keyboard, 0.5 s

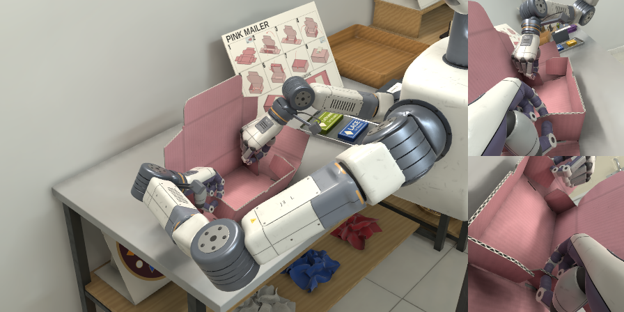R 47 926 1409, -21 95 24, -79 -2 -62, 0, tips 17 37 105, 19 51 107, 7 45 63, -10 43 56, -22 42 51. L -39 908 1205, 43 89 15, -41 34 -85, 0, tips 17 -34 106, 20 -50 106, 6 -44 68, -10 -40 61, -21 -40 56. Base. Camera 967, 0 54 84, 100 0 0

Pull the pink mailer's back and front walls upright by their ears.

L> a8 f12 w14 index 0 1 -1 middle 0 0 -4 ring 0 -1 -3 little -1 0 -2
